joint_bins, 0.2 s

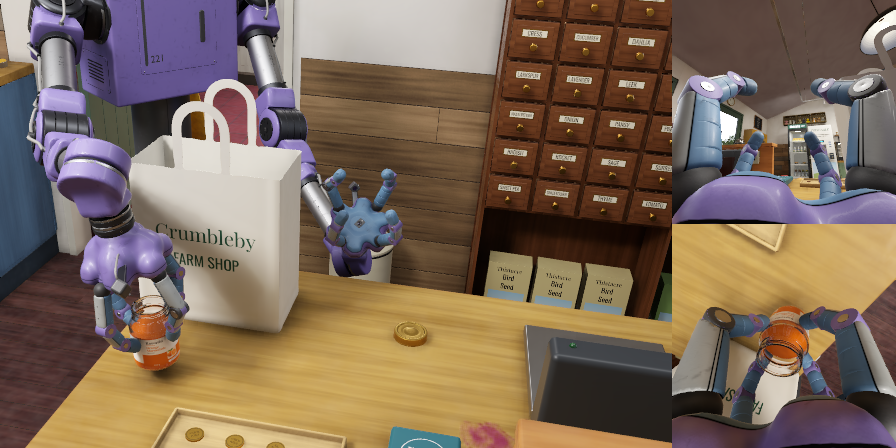R joints 56 22 48 74 -131 -159, 743 -454 91, 8 20 -98, -96 -25 -14, 63, tips 0 -40 178, 42 0 179, 0 42 179, -41 0 178. L joints 36 -12 29 -56 98 129, 743 8 186, 45 -36 81, -89 -21 40, 106, tips 0 63 179, 63 0 179, 0 -63 179, -63 0 179. Camera 1597 -889 732, -65 62 -44, 68 73 4

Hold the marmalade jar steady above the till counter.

147 128 112 138 124 129 62 128 128 128 128 128 128 128 128 128 128 128 128 128 128 128 128 128 128 138 128 128 128 128 128 128 128 128 128 128 128 128
